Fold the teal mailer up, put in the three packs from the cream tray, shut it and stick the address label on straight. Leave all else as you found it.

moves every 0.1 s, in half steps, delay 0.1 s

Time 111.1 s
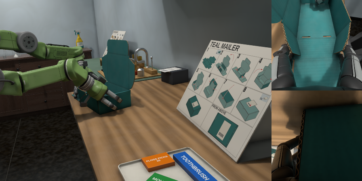C516 R470585509562570535452498588023t518483629i518522630m482516628r482484629e387533425 L432586566533571438412499453126t519574647i518426647m482424646r482576646e368517548

R501524490 Lr500495502
R502518492 Lm500507503
R502516492 Lr500494503
Lm500507502r500493503
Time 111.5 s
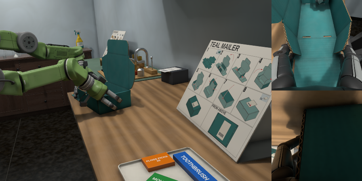C516 R470585508562571535452499588023t518483629i518522631m482516628r482485629e387533425 L432586567533571438412500453126t519574647i518426647m482425646r482576646e367517548

Lr500492503
R500516494
Rt500504498i500489496m500495498r500506498 Lr500491503
R504514494t500502499i500495498m500498499r500503499 Lm500507503
R508508496498496500500t500499500i500500501m500501500r500501500 Lr500490503
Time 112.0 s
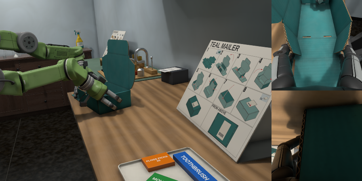C516 R470585508562570535452499588023t518483629i518523631m482516629r482485629e386533425 L432586567533571438412500452126t519574647i518426647m482425646r482576646e367517548

R512504497498494500500i500501500r500499500 Lm500508503
R516502499498494498500t500498500i500501500m500502500r500498500 Lr500490504
R516498501498496498500t500497500i500501499m500502500r500497500 Lr500490504
R514494501498496500500t500495500i500503499m500503500r500495500 Lm500509504r500489504
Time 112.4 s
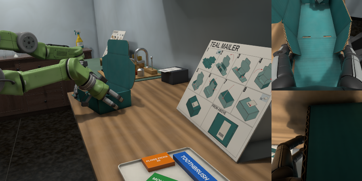C516 R472585508561571536449500586029t518482629i518526632m482519629r482483629e387533425 L432586567533571438412500452126t519574647i518426647m482425646r482576645e367517548

R512496501496496506500t500492501i500505499m500508501r500491501
R506498500491496513500t500493501i500505499r500492501 Lr500488505
R500502498485498521500r500494501 Lm500509503r500487505
R496506496480500531500i500501499m500502501
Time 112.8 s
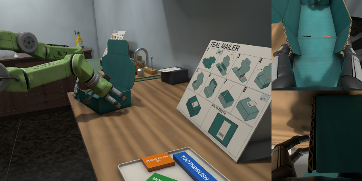C516 R473584508553578533447500585043t518474630i518533631m482526630r482475630e390531429 L432586567534571438412500452126t519574647i518426647m482425647r482576646e367517548

R492506496478500535500i500499499m500501501r500498501 Lm500509503
R492508494478500535500i500498499 Lr500486505
R494516494478500535500i500497499 Lm500509503
R496528496478500533500 Lr500485505
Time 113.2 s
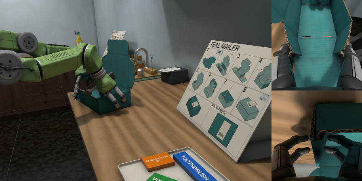C516 R471586507534592521447500585044t518473630i518533630m482527631r482473631e396527436 L432586567533571438412500452126t519574647i518426647m482425647r482576646e367517548

R498524498483500523500i500497500 Lm500510503
R500510498493500510500 Lr500484505
R500504498i500498501m500498500
Ri500498501 Lr500483505
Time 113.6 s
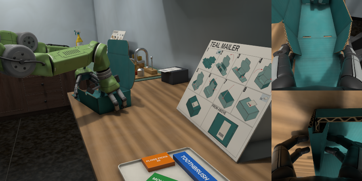C516 R470590506521597513447500584042t518473630i518531630m482529631r482473631e404524443 L432586567533571438412500452126t519574647i518426647m482425646r482576646e367517548

Ri500499501m500499500r500501500
Rt500504500i500501500r500505500 Lr500483506
Lm500511504
Rr500505500 Lr500482506
Rt500502500m500499500r500505500
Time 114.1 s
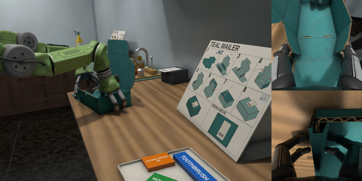C516 R470590506520597513447500585040t518476630i518532630m482529631r482477631e404524443 L432586567533571438412500452126t519574647i518426647m482425646r482576646e367517548

Rm500499500r500505500 Lm500511504r500481506
Rr500505500
Rt500501500m500499500r500505500 Lm500512504
Rt500502500r500505500 Lr500480506
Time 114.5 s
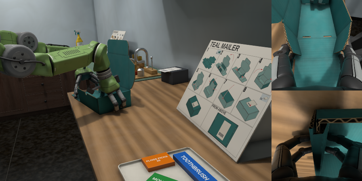C516 R470590506521597513447500585039t518478630i518533630m482529631r482483631e404524443 L432586567533571438412500453126t519574647i518426647m482425646r482576646e367517548

Rr500505500
Rt500502500m500499500r500505500
Rr500505500 Lr500479506
Rt500502500r500505500 Lm500513504
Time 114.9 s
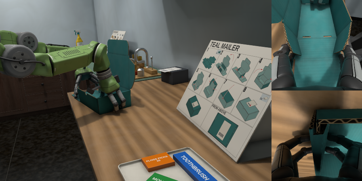C516 R470590506521597513447500585037t518480630i518533630m482529631r482488631e404524443 L432586567533571438412500453126t519574647i518426647m482425646r482576646e367517548

Rr500505500
Rt500502500m500499500r500500499 Lr500479506
Rm500499500r500499499
Rt500502500m500499500r500499499 Lr500478506
Lm500514505
Rt500502500
Lr500478506
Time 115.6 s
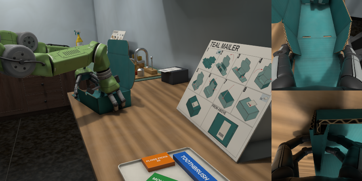C516 R470590506521597513447500585034t518483631i518533630m482530631r482490631e404524443 L432586567533571438412499453126t519574647i518426647m482425646r482575646e367517548

Lr500478506
Rt500501500 Lm500515505r500477506
Rt500499499i500494499m500495498r500504498
Rt500504497i500485496m500486495r500512493
Rt500509493i500477491m500478490r500519487
Rt500512492i500475488m500475487r500522483 Lm500516505
Rt500508495i500479489m500478488r500522484
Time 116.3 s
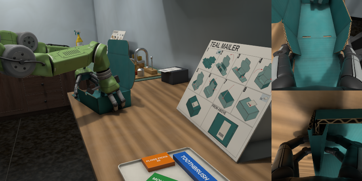C516 R470590506521597513447500585023t518488627i518527629m482525630r482491630e404524443 L432586567533571438412500453126t519574647i518426647m482425646r482575646e367517548

Rt500503499i500488494m500486493r500519487
Rt500505500i500488496m500486495r500521488 Lm500516505r500476506
Rm500486494
Ri500488494r500521486
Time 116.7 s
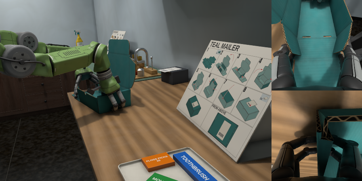C516 R470590506521597512447500585006t518494625i518516626m482516627r482495628e404524443 L432586567533571438412500453126t519574647i518426647m482425646r482575646e367517548

Rt500504497i500487492m500485491r500521484
Lm500517505
hold
hold
Lr500475507
Lm500517505
hold
hold
hold
Lm500518505r500474507
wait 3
Lr500473507
hold
hold
Rt500503498i500491495m500490494r500515490
R496496504t500501500i500498499m500497499r500504498
Rt500499500i500501500m500501500r500499500 Lr500472507
R498496506t500498500 Lm500518505
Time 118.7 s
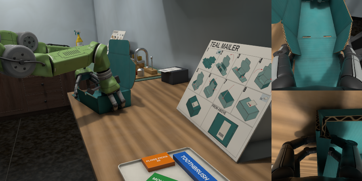C516 R470590506521597512447500585006t518495626i518516627m482516628r482495629e404524443 L432586567533571438412500453126t519574647i518426647m482426646r482575646e367517548

R498494506t500498500i500502500m500502500r500498500
R500492504502498498500
R502482506511498483500 Lm500519505
R506474508520500467500t500500499i500499500m500499500r500501499
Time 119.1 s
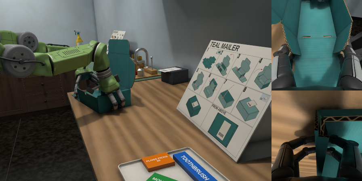C516 R470589506523596514446500584010t518492626i518518627m482518628r482492630e401525441 L432586567533571438412500453126t519574647i518426647m482426646r482575646e367517548

R508478506526500460500i500498500m500498500 Lr500471507
R510490507526500460500i500496500m500496500 Lm500519506
R510498507526500458500i500496500m500496500
R512498507524500461500
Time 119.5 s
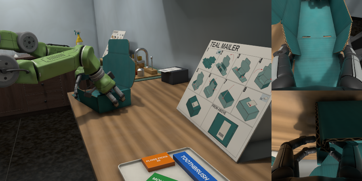C516 R473584508548582531446500584008t518492625i518516627m482516628r482492630e391530430 L432586567533571438412499453126t519574647i518426647m482425646r482574647e367517548

R508498506515500475500i500497499m500497499r500502499
Ri500497499m500496499
R502502502502500498500i500497499m500496498
Ri500497499
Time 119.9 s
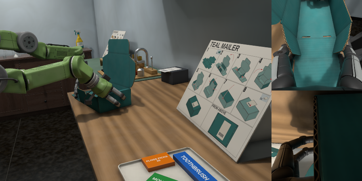C516 R474584509560571537446501584007t518492625i518515627m482515628r482492630e388532427 L432586567533571438412499453126t519574647i518426647m482425646r482574647e367517548

Ri500497499m500496498
Rt501496505i500501503m500500501r500501500
R502502502t500498504i500499501m500498500r500503498 Lm500520506
R502502504t500500502i500496500m500495499r500506497
R502504506500498500500t500503499i500494498m500493498r500508496
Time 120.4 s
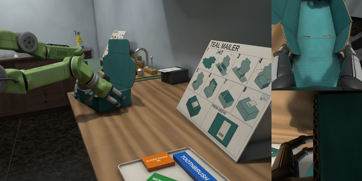C516 R474584509560571538446500584010t518489629i518515629m482515629r482492630e388532427 L432586567533571438412499453126t519574647i518426647m482425646r482574647e367517548

R502504508i500495498r500507496
hold
R502502504 Lm500521506
Rr500508496
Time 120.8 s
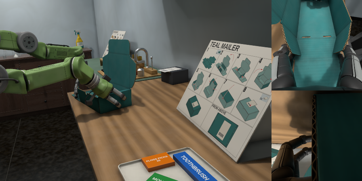C516 R474584510559571539446500584006t518491629i518513629m482513629r482492630e388532427 L432586567533571438412499452126t519574647i518426647m482425646r482574647e367517548

R500500502500500500500 L500502502500500500500
hold
Rm500495497
Lm500517504r500476505
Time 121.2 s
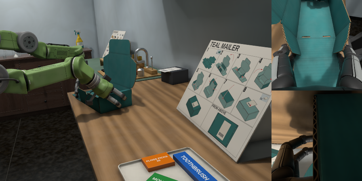C516 R475584510559571539446500584006t518491629i518513629m482513629r482491630e388533427 L432585568533571438412499452126t519574647i518426647m482429648r482571648e367517548

L500506496r500477505
Lm500514503
Lm500511503r500478505
R500504500 L500512494498500500500m500510503r500479505
R500506502 L497520490m500509502r500480504
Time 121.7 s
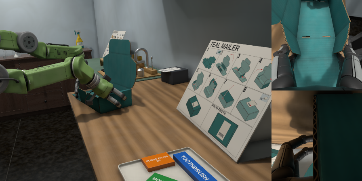C516 R475585510559571539446500584006t518491629i518513629m482513629r482491630e388533427 L432585568533571438412500452126t519574647i518426647m482432649r482571648e367517548

R500506502 L497522488498500498500m500508502e498518496
R500506502 Lm500507502r500481504e498516498
R500514502498500498500m500496498 Lm500506502r500482504
R500524502 Lm500506502r500484504
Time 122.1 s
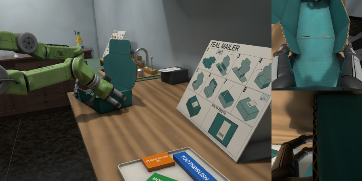C516 R475585510560571538446500584006t518491628i518513628m482513629r482491630e389533427 L432585567534571438412500452126t519574647i518426646m482430648r482570648e367518548

R500530502 Lm500506502
R500534502 Lm500505502r500486504
R500538500 Lm500505502r500487504
R500542500 Lm500505502r500489504
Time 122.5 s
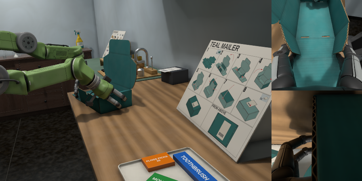C516 R475585510559571539445500584006t518491628i518512628m482512628r482491629e389533428 L431585567533571438412500453126t519574647i518426646m482429647r482568648e367518548

R500546500 Lm500504502r500490504
R502550500 Lr500491503
Lm500503502r500493503
Lm500503501r500494502
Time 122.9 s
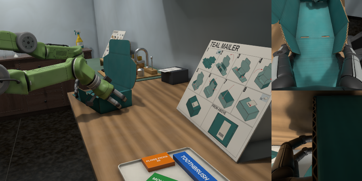C516 R475586510557572538445499583006t518490628i518512628m482512628r482490630e390533429 L431585567533571438412500453126t519574647i518426646m482428648r482568649e367518548

R502542500 Lr500496502
R502534500 Lr500497502
R502526500 Lm500502501r500498501
R502518500 Lm500501500
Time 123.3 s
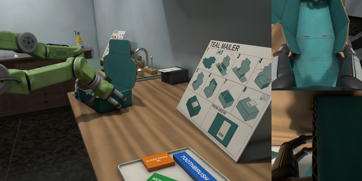C516 R474586510557573538445500584006t518490628i518512628m482512628r482490630e390533429 L432585567533571438412500453126t519574647i518426646m482429648r482570649e367518548

R502516500 Lm500499500r500498500
Lr500499500
Lm500498499r500499500
Lm500497499r500499500
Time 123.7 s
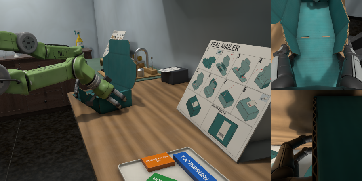C516 R474586510558572538445500584006t518490629i518512628m482512628r482491630e389533428 L432585567534571438412500452126t519574647i518426646m482429648r482570648e367518548

Rm500495498 Lt500499500i500502500m500498499
Rt500506496i500490494m500489494r500516490 L500512492498498500500t500493500i500507500m500504499r500496499
Rt500511492i500483489m500482488r500522484 L501500490498494500500t500488500i500512500m500509499r500491499
Rm500482488r500523483 L504490492498492498500t500489499i500499500m500511499r500490499
Ri500483489r500523484 L504478496498492498500t500494500i500502501m500504502r500497501
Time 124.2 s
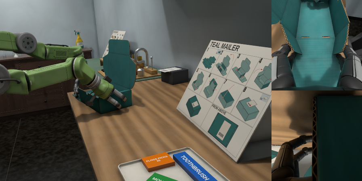C516 R475586510558572538445500584005t518491628i518512628m482512628r482491630e389533428 L432585566535571439413499450116t519565647i518433646m482429645r482569646e365518546

L506480494498494498500t500494503i500519504m500523506r500475506
Ri500482489 L509492487t500481504i500540503m500539505r500461505
L511500483t500473503i500547500m500546500r500454500
L511500481i500531499m500531498r500470498
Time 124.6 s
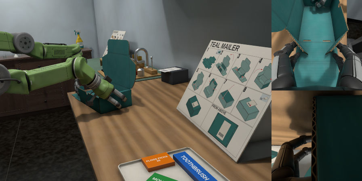C516 R475586511558572538445500583005t518491628i518512628m482512628r482491630e389533428 L433582565538570440415500447086t518554650i518452650m482456650r482543650e365517544

L513502481t500481496i500524493m500520493r500481493
L513502481t500485494i500516492m500512493r500489493
L515500477t500486494i500515492m500511493r500489493
L518500471t500494497i500502499m500500499r500501499
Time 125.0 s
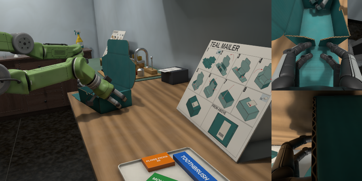C516 R475586511558572538445500583005t518491628i518512628m482512628r482491630e389533428 L436582561538570440415500447029t518529646i518484643m482484643r482515643e365518541

L520502469t500506500i500488503m500488503r500513503
L520500469t500516502i500475505m500475505r500525505
L520500467t500519503i500472505m500473504r500527504
L522502467t500514502i500479503r500519502
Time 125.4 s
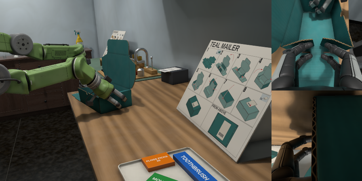C516 R475586511558572538445500583005t518491628i518512628m482512628r482491630e389533428 L439582555537570440415500447037t518531645i518478644m482476645r482524645e365518539

L520502469
L520500469t500503500
L515500477t500503500i500496500m500497500r500503500
Lm500497500r500503500
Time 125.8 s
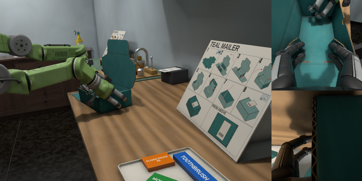C516 R475586511558572538445500583005t518491628i518512628m482512628r482491630e389533428 L444582547537570440415500447070t518544647i518458647m482457647r482543647e366519535

Lt500503500i500496500m500497500r500503500
hold
Lm500498500r500502500
Lt500502500i500497500
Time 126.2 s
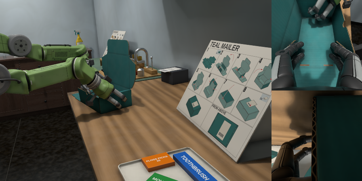C516 R475586511558572538445500583005t518491628i518512628m482512628r482491630e389533428 L444582547538570440415500447074t518546647i518456647m482454647r482546647e365519535

hold
L502502502i500497499
Lm500499500r500501500
hold
